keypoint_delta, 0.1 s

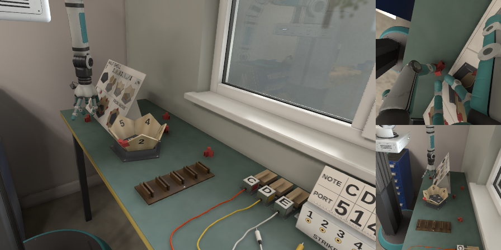R -473 438 1089, 0 100 0, 99 0 12, 28, tips 0 -22 146, 113 -37 129, 13 17 146, -13 18 147, -111 -36 131. Base. Camera 486, 3 40 92, 100 -7 0

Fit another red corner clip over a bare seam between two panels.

R501511500499500501499500501t500500500i500500500m500500500r500500500l498499498 B500500500
